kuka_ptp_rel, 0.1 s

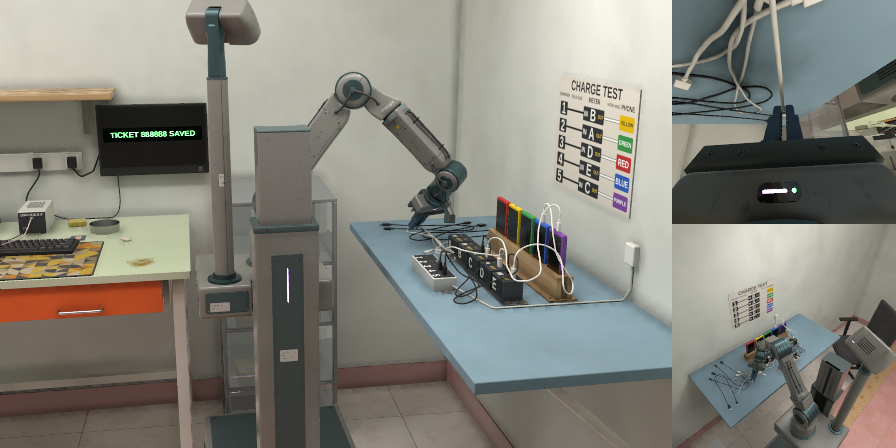R joints 89 30 -17 108 40 79 30, 89 -412 58, 60 28 -75, -39 92 2, 6. Torso joints 410. Base. Camera -2159 248 670, 95 -18 -25, -19 -98 0

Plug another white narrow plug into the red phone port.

PTP_REL {A1 -2.76, A2 -1.45, A3 -1.60, A4 -3.04, A5 -4.39, A6 0.55, A7 5.85}
GRIP(0.0)
